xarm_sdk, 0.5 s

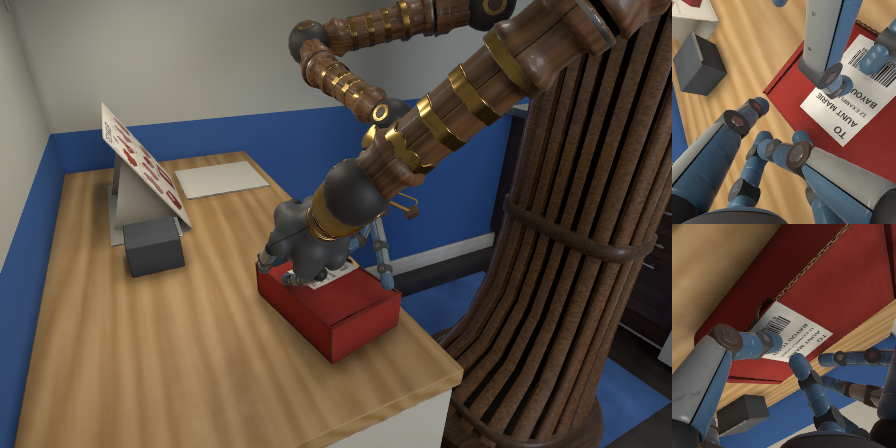R 646 0 955, 51 11 -85, 83 17 53, 18, tips 0 -16 177, 146 0 157, 0 22 179, -146 0 158. L 741 17 986, 8 -70 -71, -100 -9 -3, 0, tips 0 -26 161, 32 -5 189, -1 -35 190, -32 -3 190. Base. Camera 950 608 1382, -41 -79 -46, -89 46 1
right.set_servo_cartesian([645.6, 0.1, 955.2, 148.3, -0.4, 101.6])
right.set_gripper_position(79)
right.move_thumb(0.0, -16.2, 176.7)
right.move_index(146.2, 0.1, 157.3)
right.move_middle(-0.1, 21.6, 178.8)
right.move_ring(-146.1, -0.1, 157.5)
left.set_servo_cartesian([741.5, 17.1, 986.2, -177.9, -44.9, -86.1])
left.set_gripper_position(0)
left.move_thumb(0.0, -26.5, 160.9)
left.move_index(32.2, -5.0, 189.3)
left.move_middle(-1.4, -35.2, 190.2)
left.move_ring(-31.6, -2.9, 189.6)
base.move(0.0, 0.0, 0.0)

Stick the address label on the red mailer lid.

right.set_servo_cartesian([646.7, -1.0, 950.1, 148.1, -0.3, 101.6])
right.set_gripper_position(170)
right.move_thumb(0.0, -38.0, 184.8)
right.move_index(145.8, 0.1, 157.5)
right.move_middle(-0.1, 22.0, 178.2)
right.move_ring(-146.2, -0.2, 157.8)
left.set_servo_cartesian([719.0, 13.0, 993.1, -177.9, -44.8, -85.6])
left.move_thumb(0.0, -27.5, 159.9)
left.move_index(32.3, -5.0, 189.6)
left.move_middle(-1.3, -32.5, 189.6)
left.move_ring(-32.7, -2.8, 190.0)
base.move(0.3, 0.0, 0.0)
